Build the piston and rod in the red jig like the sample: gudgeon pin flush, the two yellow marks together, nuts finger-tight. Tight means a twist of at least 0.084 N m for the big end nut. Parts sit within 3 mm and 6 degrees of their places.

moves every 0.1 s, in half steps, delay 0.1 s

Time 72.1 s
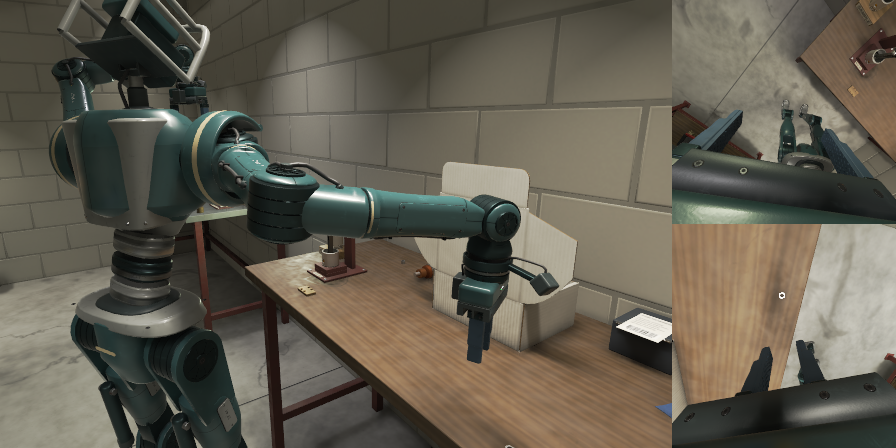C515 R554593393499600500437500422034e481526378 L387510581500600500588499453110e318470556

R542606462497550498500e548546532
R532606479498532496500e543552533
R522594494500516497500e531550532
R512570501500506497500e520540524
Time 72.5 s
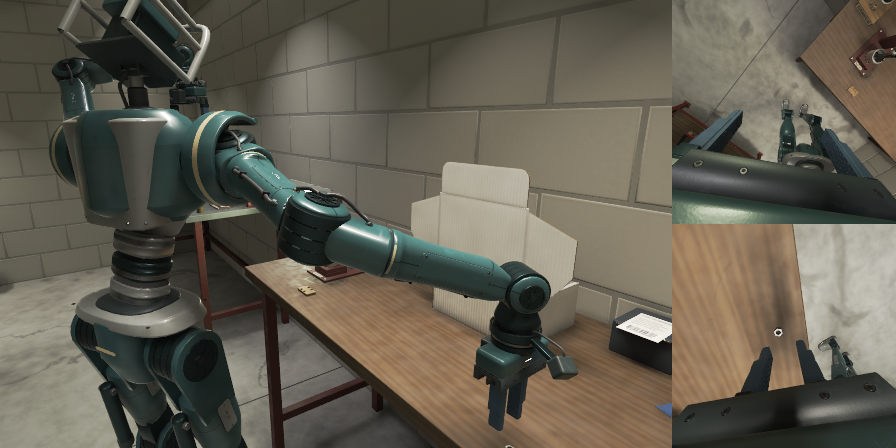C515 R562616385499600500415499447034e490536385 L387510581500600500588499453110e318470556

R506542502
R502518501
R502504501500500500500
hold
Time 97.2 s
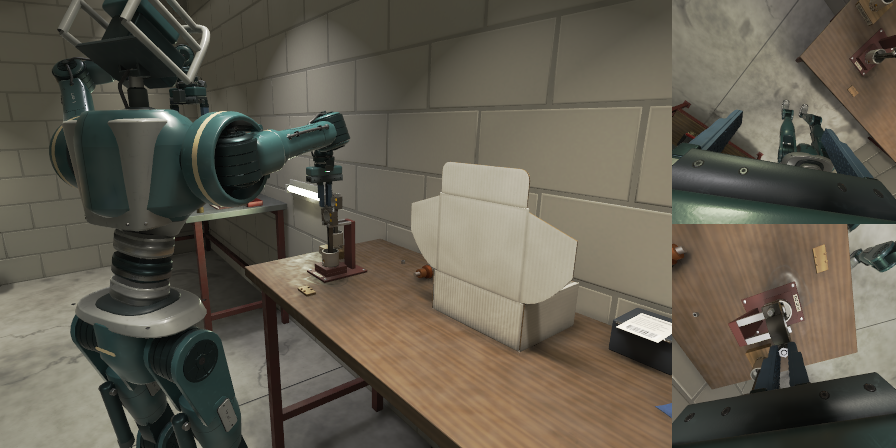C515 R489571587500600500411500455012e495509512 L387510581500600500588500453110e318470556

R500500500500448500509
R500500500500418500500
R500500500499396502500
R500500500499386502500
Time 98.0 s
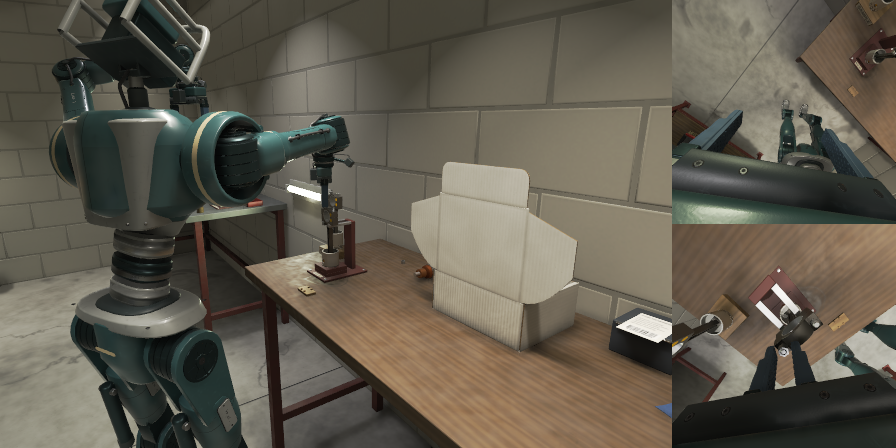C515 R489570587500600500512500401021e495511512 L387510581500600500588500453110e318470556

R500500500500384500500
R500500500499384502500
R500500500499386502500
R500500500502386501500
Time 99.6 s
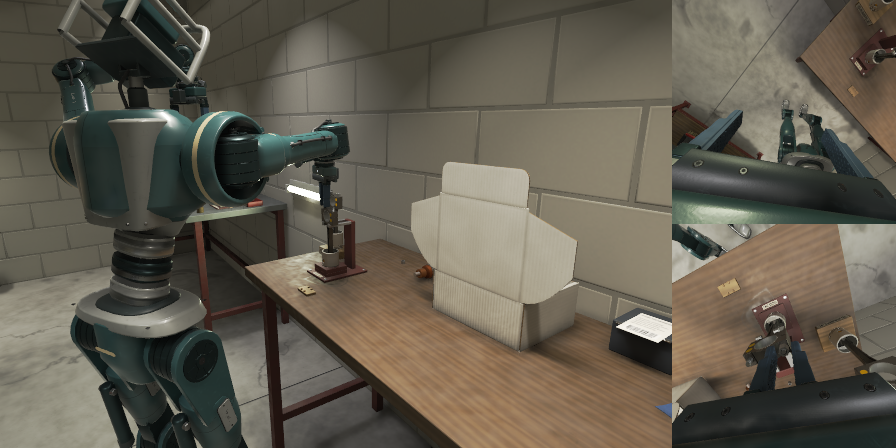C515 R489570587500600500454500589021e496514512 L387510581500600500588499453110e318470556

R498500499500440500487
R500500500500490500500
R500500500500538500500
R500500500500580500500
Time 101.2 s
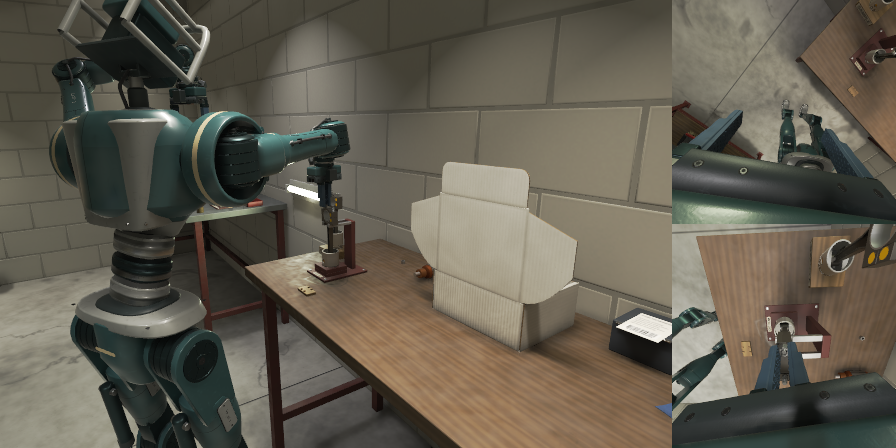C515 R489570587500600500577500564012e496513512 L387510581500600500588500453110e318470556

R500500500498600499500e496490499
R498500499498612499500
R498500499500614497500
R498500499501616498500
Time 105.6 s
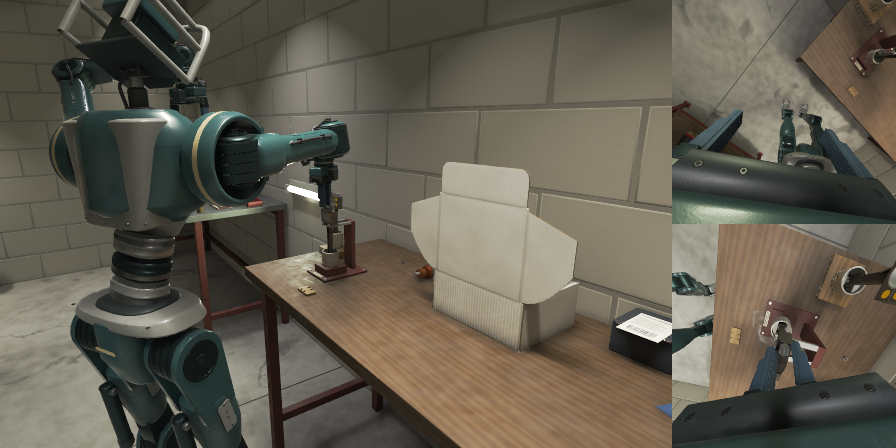C515 R489570587501600500539500592021e496514512 L387510581500600500588499453110e318470556

R500500500499384502500
R500500500500386500500
R500502500502390501500
R500502500500408500500
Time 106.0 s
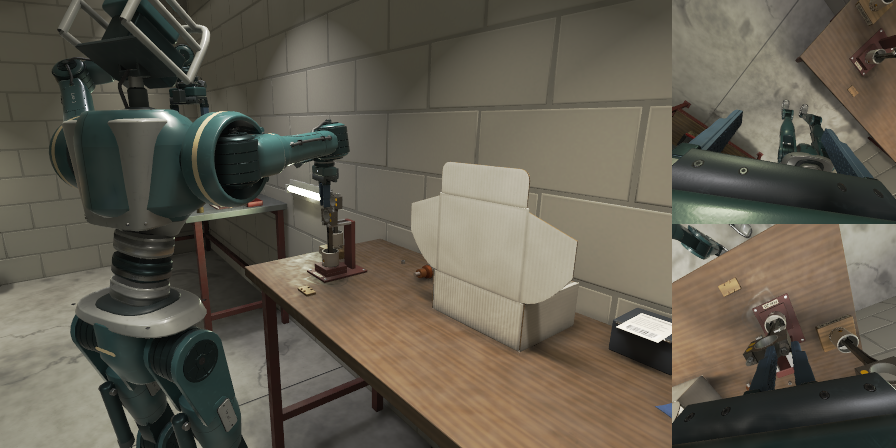C515 R489570587500600500454500589021e496514512 L387510581500600500588499453110e318470556

R500500500500438500487
R500500500500488500500
R500500500500538500500
R500500500500576500500
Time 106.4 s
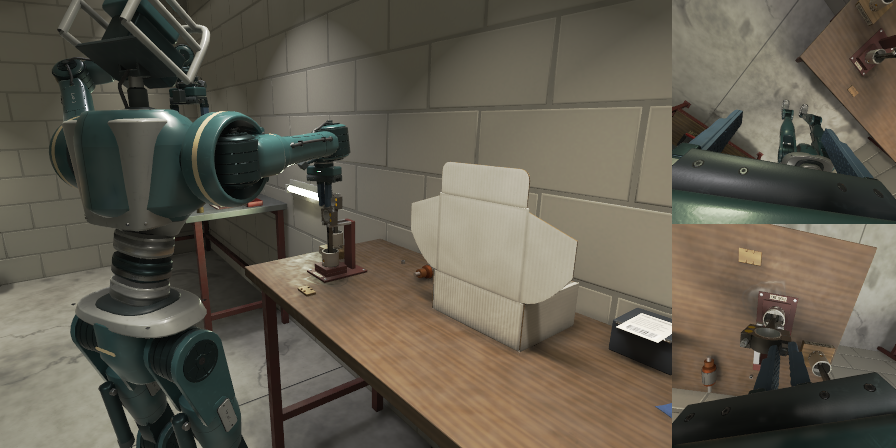C515 R489570587500600500421500561013e496515512 L387510581500600500588499453110e318470556

R500500500500602500500e498490503
R500500500500610500500
R500500500500612500500
R500500500500612500492
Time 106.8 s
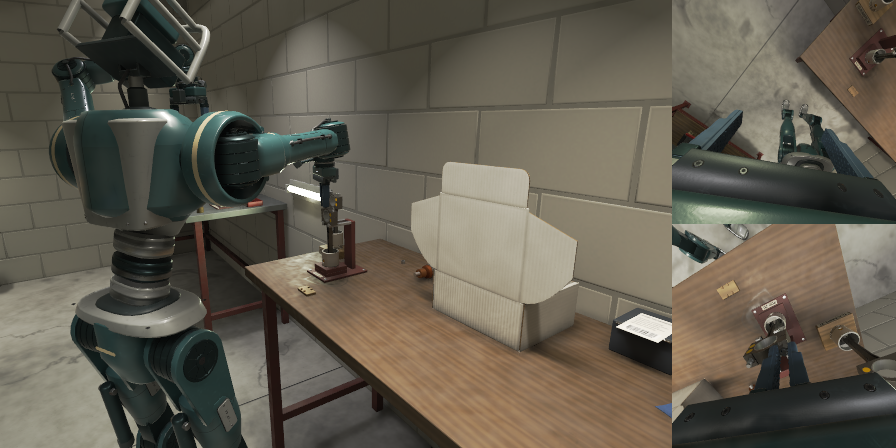C515 R489570587500600500478500598012e496514512 L387510581500600500588500453110e318470556

R500500500498610499500
R500500500498612499500
R500500500501612498500
R501500498501612498500
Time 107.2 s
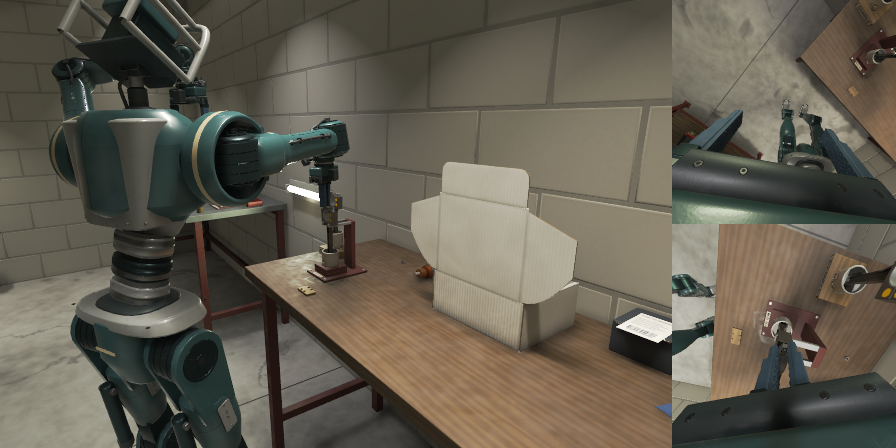C515 R489571587500600500559500581012e495513513 L387510581500600500588500453110e318470556

R501500498500612500500
R500500500498612499500
R500500500498612499500
R500500500501612498500
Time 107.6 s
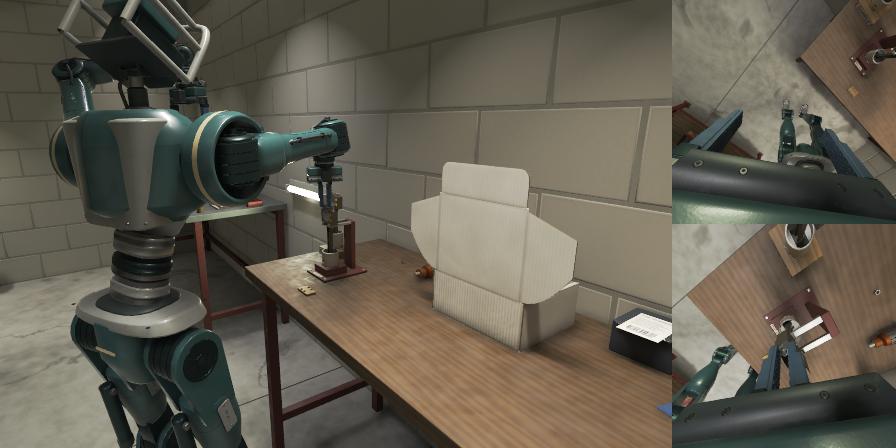C515 R489571587500600500600500509012e496513513 L387510581500600500588500453110e318470556

R500500500501608498500
R500500500500586500500
R500500500500568500500
R500500500498560499500
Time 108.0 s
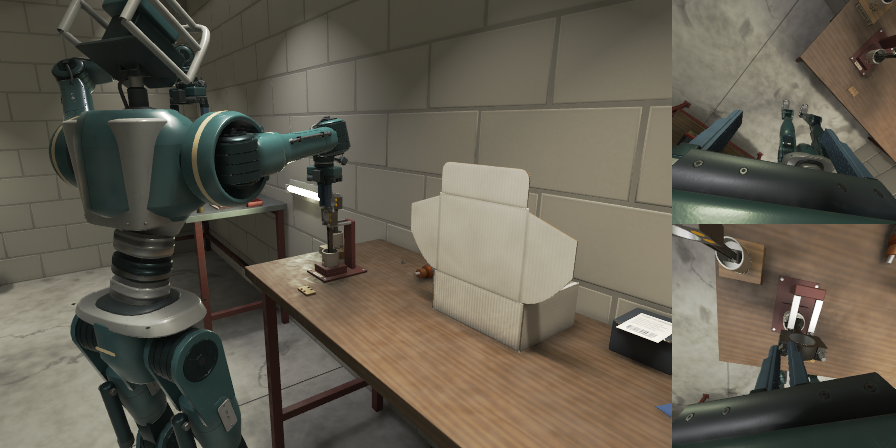C515 R489571587500600500578500437012e496512512 L387510581500600500588500453110e318470556

R500500500498560499500
R500500500501560498500
R500500500501560498500
R500500500500560500500e497488500
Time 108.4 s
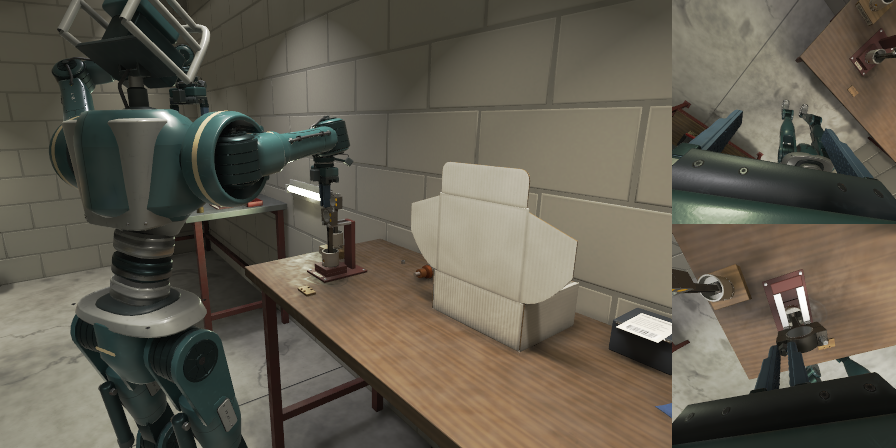C515 R489571587500600500542500409012e496512512 L387510581500600500588500453110e318470556

R500500500500560500500
R500500500498560499500
R498500499498560499500
R500500500500500500500
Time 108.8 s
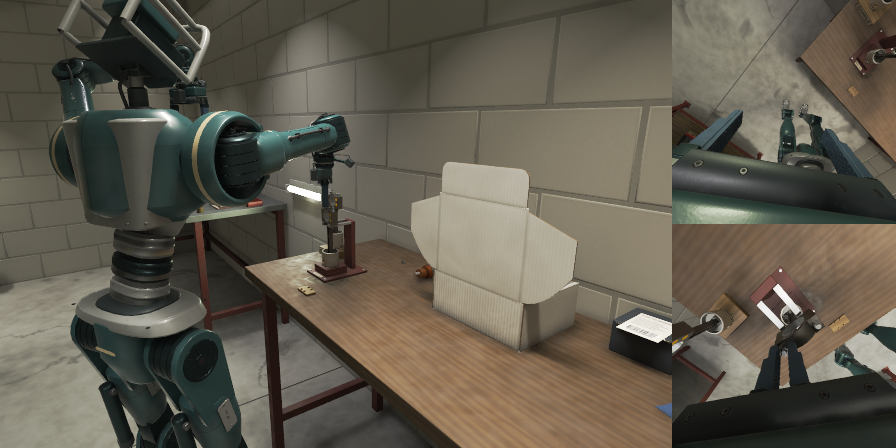C515 R489571587500600500498500400012e495510513 L387510581500600500588500453110e318470556

hold
hold
hold
hold
R502500501500502500500
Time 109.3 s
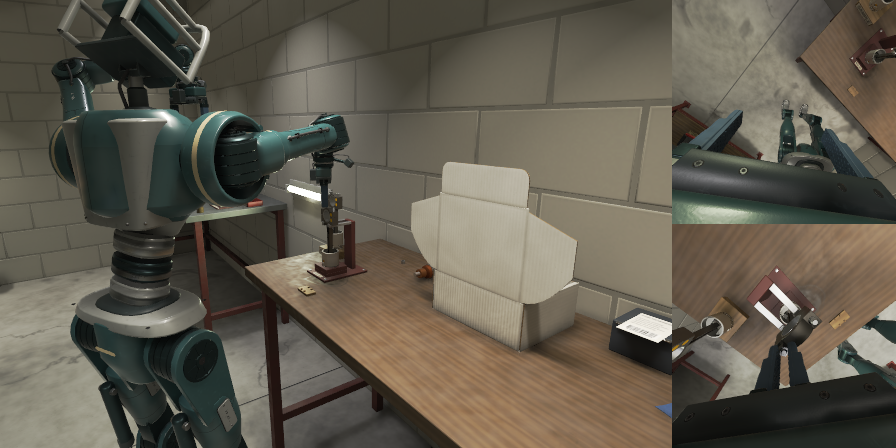C515 R489571587500600500497500400012e495510513 L387510581500600500588499453110e318470556

R502500501500512500500
R502500501501522498500
R500500500500518500500
hold
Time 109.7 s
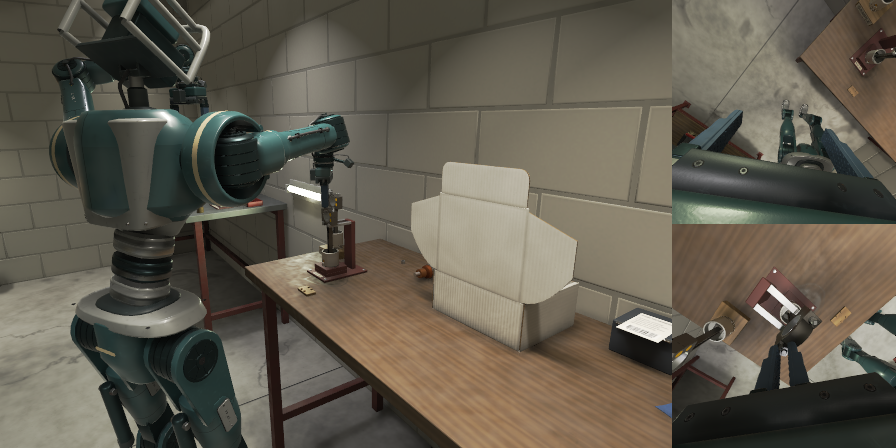C515 R489571587500600500489500401012e495510513 L387510581500600500588500453110e318470556

hold
R500500500500502500510
R500500500500502500509
R500498500
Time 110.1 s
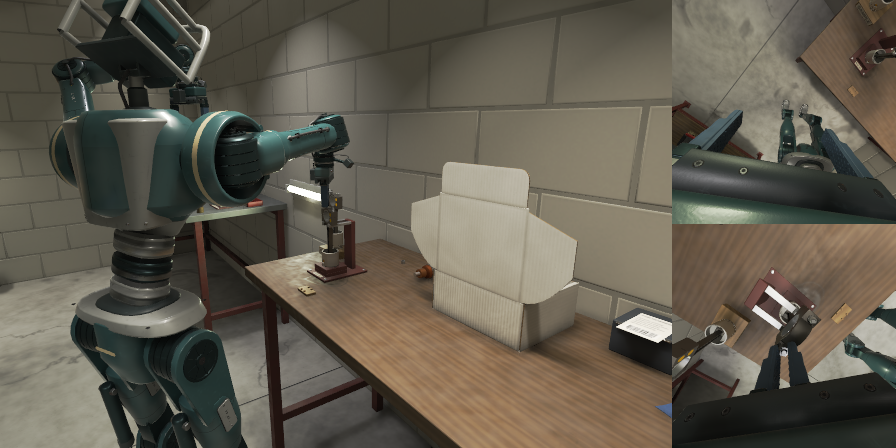C515 R489571587500600500486500401013e495510513 L387510581500600500588500453110e318470556

hold
R500496500
R500486500500498500500
R502476501
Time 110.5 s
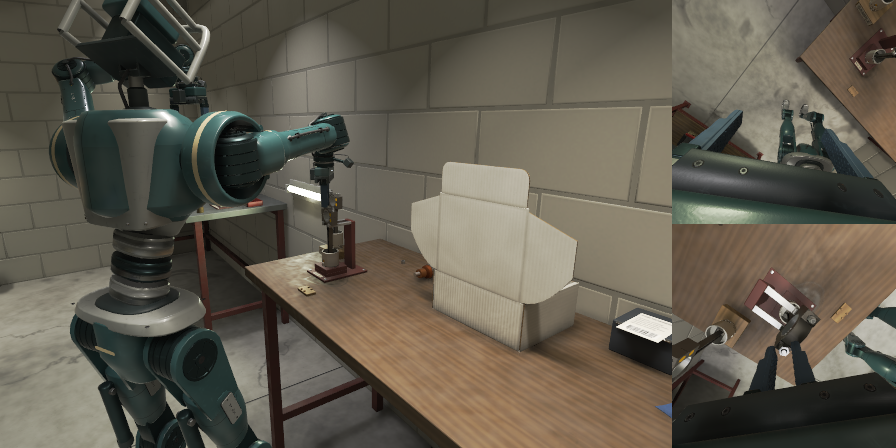C515 R489570587500600500485500401021e495510513 L387510581500600500588500453110e318470556

R502480501
hold
hold
hold
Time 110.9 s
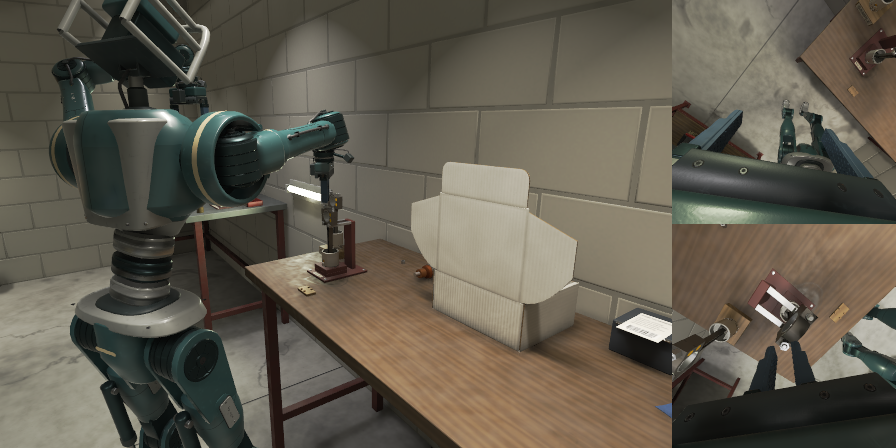C515 R490567588500600500486500401021e495508512 L387510581500600500588500453110e318470556

B503501503
B510505513
B520510528
B530515542
B539519554
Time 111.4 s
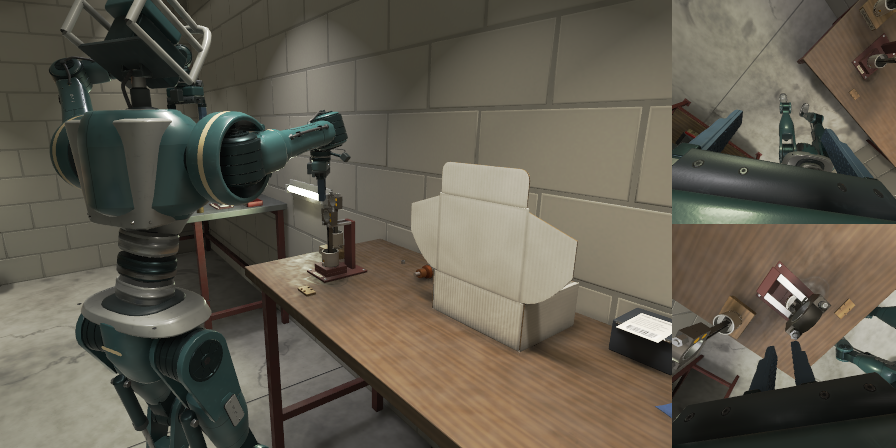C515 R485566595500600501490501400021e493508521 L383509585500600500590500456110e315470557

B545523563
B548525568
B550527570
B550527571
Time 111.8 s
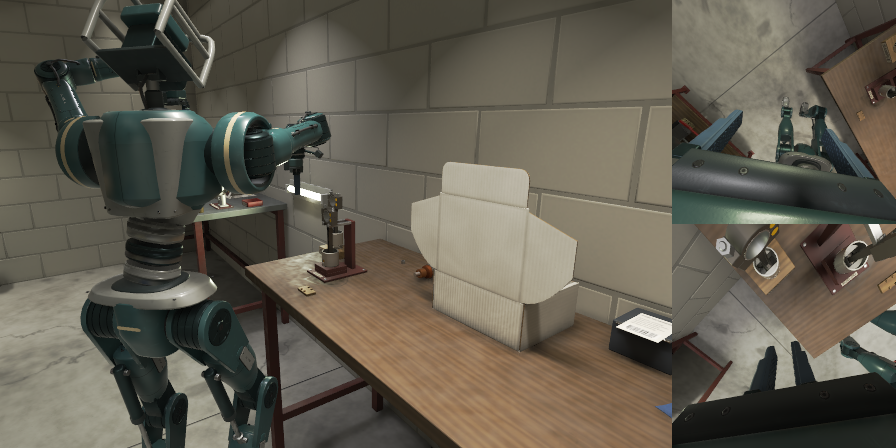C515 R459567632500600500509500400021e481508560 L361510603500600500597500474110e299470562

B548525568
B543522560
B537519551
B528514540
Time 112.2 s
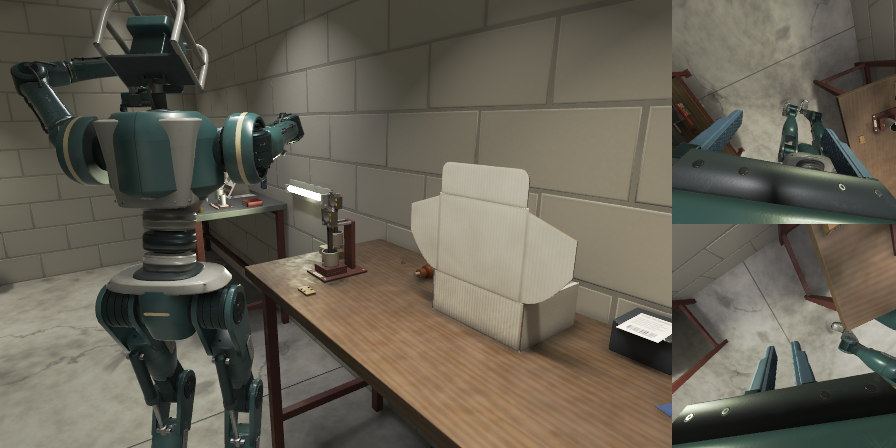C515 R423567666500600500529500404021e459508600 L332510617501600500600499494110e281470565

B518509526
B508504512
hold
hold
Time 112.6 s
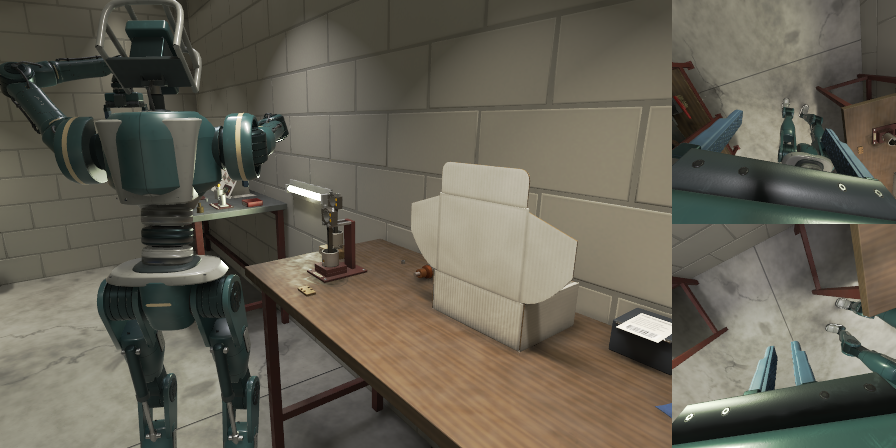C515 R405567678500600500537500407021e447508615 L319510621501600500600499503110e273470564

hold
hold
hold
hold
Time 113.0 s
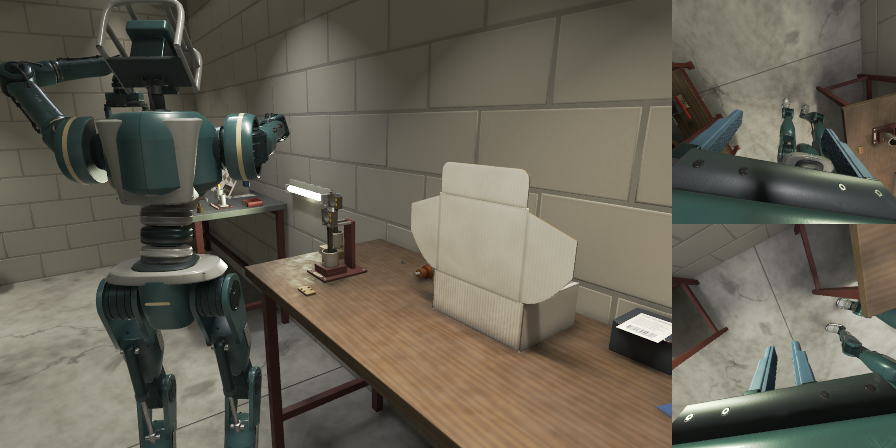C515 R406567677500600500537500407021e448508614 L320510620501600500600499503110e273470564

hold
R526492501500494500513
R556486501500486500500
R585480495500478500500
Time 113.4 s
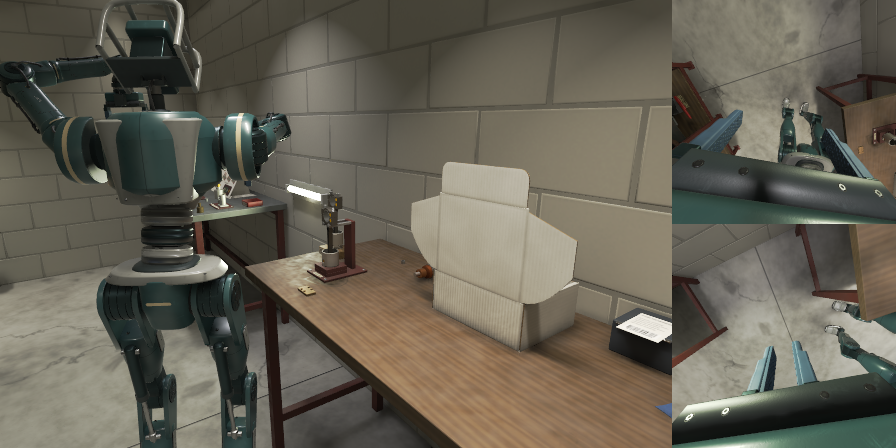C515 R410565677500600500540500408028e449508614 L320510621501600500600499503110e273470564

R605476487500470500500
R614476481500466500500
R619480475499464502500
R617482471497466500500
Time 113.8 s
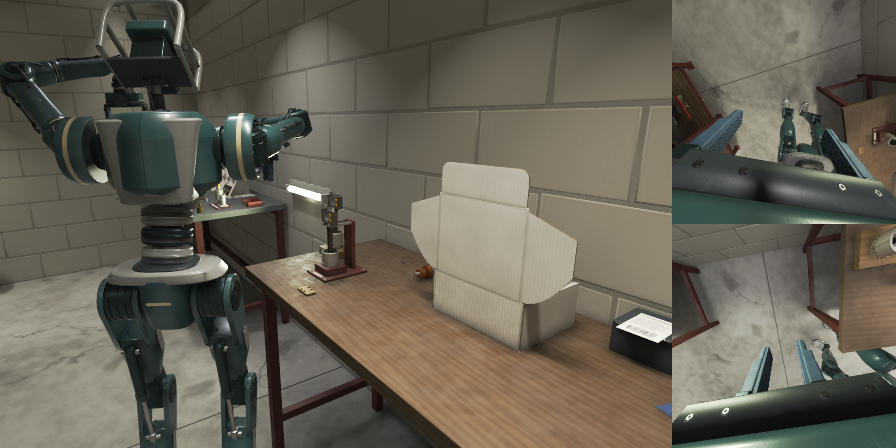C515 R433561674500600501560501420034e468505609 L320510620501600500600499503110e273470564

R617484468498468499500
R616486465500468500500
R616488463500470500500
R616492458500470500500
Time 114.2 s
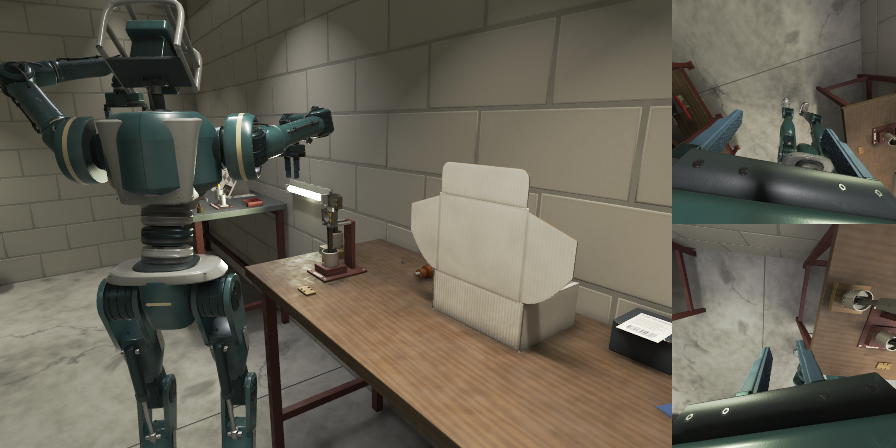C515 R459557667500600501578501437034e486504599 L320510620501600500600499503110e273470564

R615496457498470499500
R613498456498472499500e553500440
R613500453500472500500e549504442
R609504451499472502500
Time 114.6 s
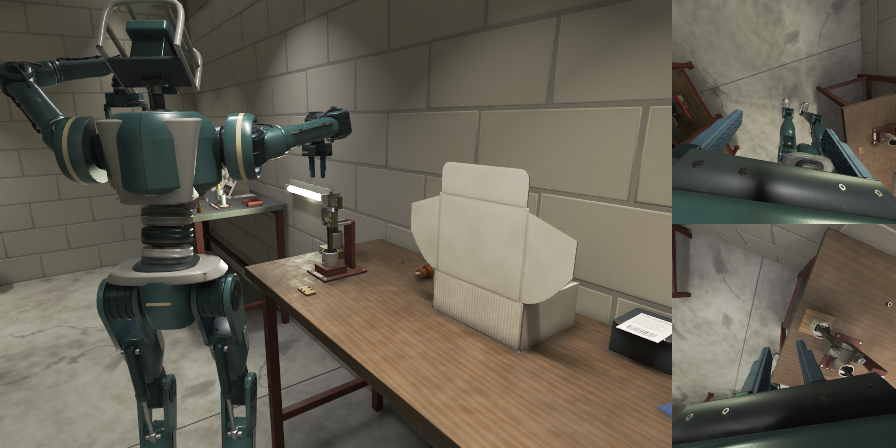C515 R484556657500600501590500456034e500505586 L320510621501600500600499503110e273470564

R611508449500472500500
R609512448500470500500
R607516444498470499500
R604522442498470499500
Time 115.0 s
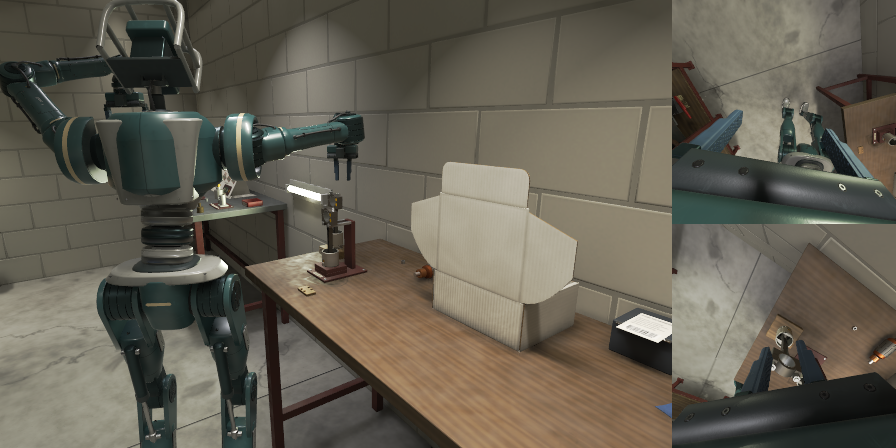C515 R509558645500600500597500477034e510509572 L320510620501600500600499503110e273470564

R602526440500470500500
R600534439500468500500
R594542437500468500500
R591550435500466500500
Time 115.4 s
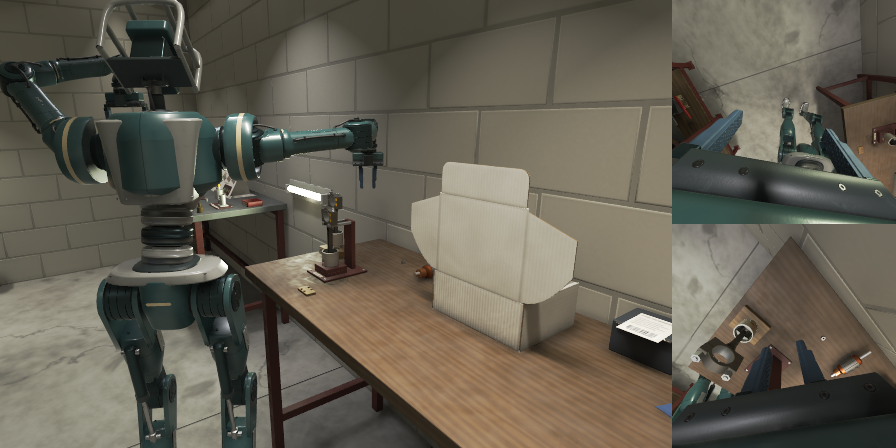C515 R531565632500600500600500500034e515514560 L320510620501600500600499503110e273470564

R584558435500466500500
R577570435500464500500
R567578437500464500500
R555590441500464500500
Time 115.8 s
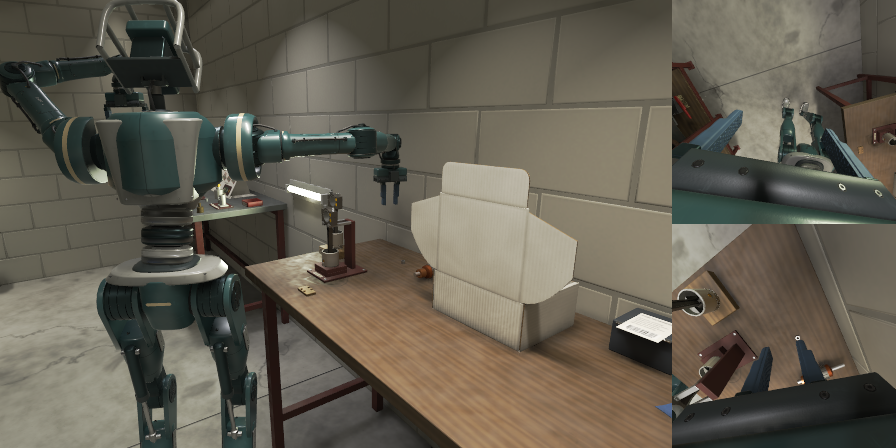C515 R549579618500600500596500526034e517518551 L320510620501600500600499503110e273470564

R541598446501468498500
R529608452501472498500
R518612461500480500500
R507608473500488500500
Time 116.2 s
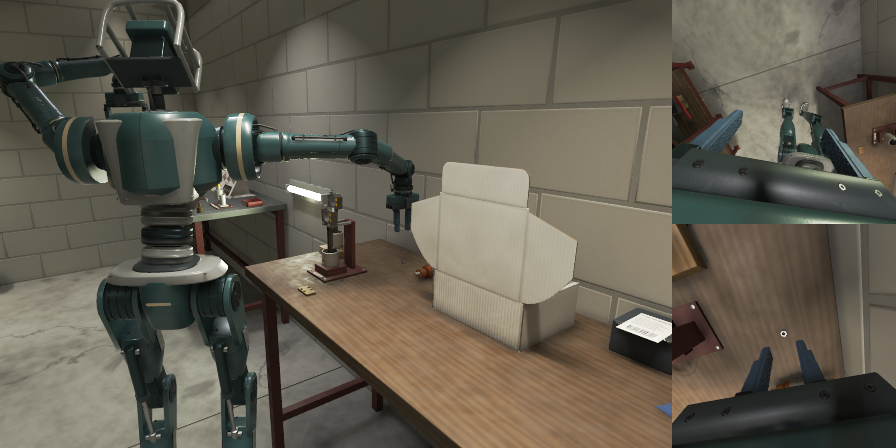C515 R557602606500600500588500547034e518521548 L320510620501600500600499503110e273470564

R502598484500492500500
R500576493
R500552497
R500528497501500498500
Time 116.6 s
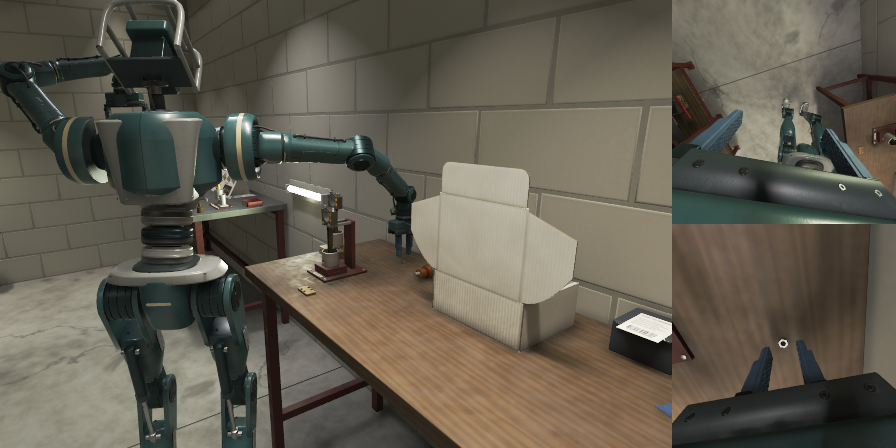C515 R558622603500600500586501552034e516526555 L320510621501600500600499503110e273470564

hold
hold
R499498502
hold
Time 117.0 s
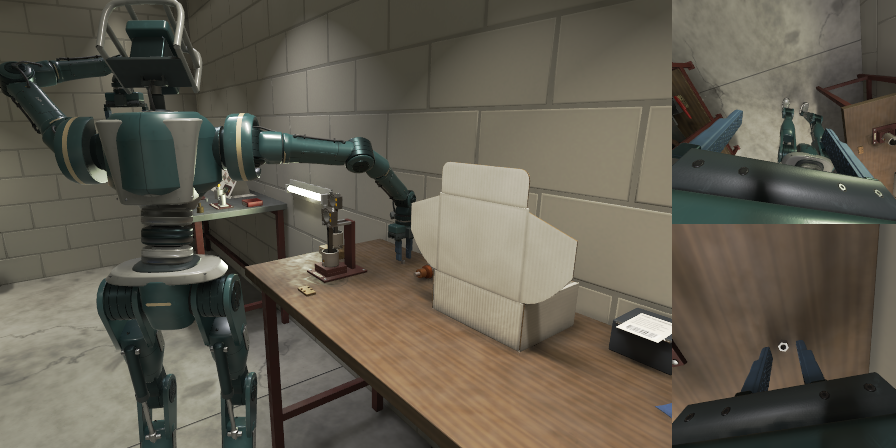C515 R558624603500600500586500552034e516527557 L320510620501600500600499503110e273470564

hold
hold
R500502500500490500500
R499506502499480502500
R499512502499482502500
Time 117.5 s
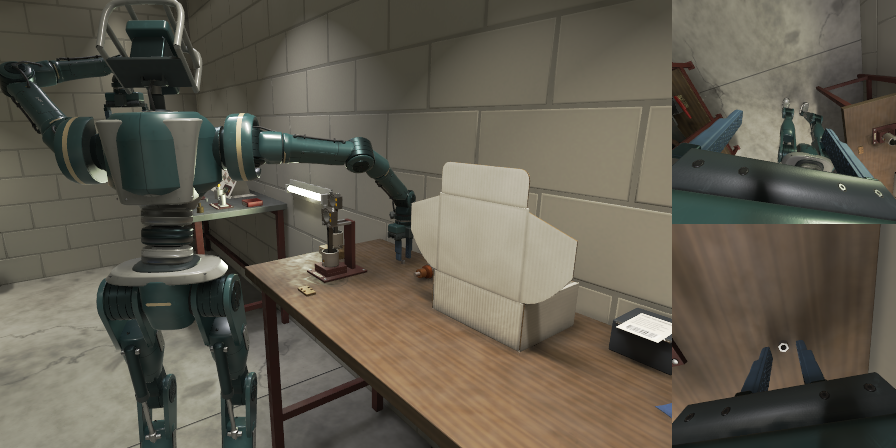C515 R558624603500600500584500554034e516527557 L320510620501600500600500503110e273470564

R499516502500486500500
R500518500
R500518500
R500510500
